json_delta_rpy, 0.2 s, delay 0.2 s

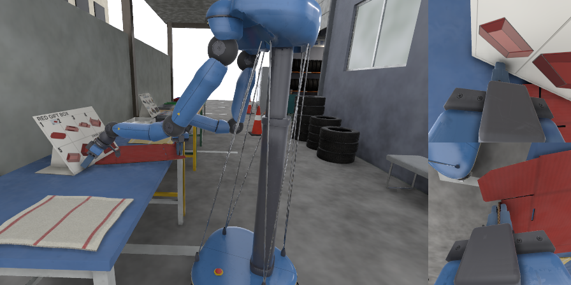R 427 -75 815, 4 4 -100, 76 65 5, 8. L 722 320 828, 55 33 -77, 51 -86 0, 0. Base. Camera -207 1075 1232, 33 -91 -26, -94 -35 3

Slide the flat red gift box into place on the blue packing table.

{"right": {"grip": 0.06}}
